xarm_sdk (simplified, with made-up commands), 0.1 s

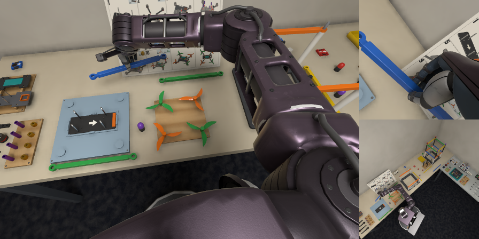R 608 -40 887, 1 0 -100, 100 8 1, 9, tips 12 27 104, 18 49 105, 3 49 105, -11 48 102, -23 45 91. Base. Head -23 60. Camera 113 -27 1325, 45 -19 -87, -39 -92 0
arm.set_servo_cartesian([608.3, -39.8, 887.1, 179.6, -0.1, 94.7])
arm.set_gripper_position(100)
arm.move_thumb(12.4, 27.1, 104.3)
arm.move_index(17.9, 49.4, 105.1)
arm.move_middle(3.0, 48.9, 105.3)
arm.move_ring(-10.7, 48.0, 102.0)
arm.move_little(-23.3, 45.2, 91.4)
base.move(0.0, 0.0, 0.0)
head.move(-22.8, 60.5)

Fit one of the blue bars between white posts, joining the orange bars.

arm.set_servo_cartesian([608.8, -38.8, 887.1, 179.6, -0.1, 94.7])
arm.set_gripper_position(0)
arm.move_thumb(11.4, 40.2, 100.2)
arm.move_index(17.0, 41.9, 102.4)
arm.move_middle(3.5, 45.4, 103.4)
arm.move_ring(-10.2, 46.6, 101.1)
arm.move_little(-23.2, 45.2, 91.4)
base.move(-3.4, -6.9, 0.4)
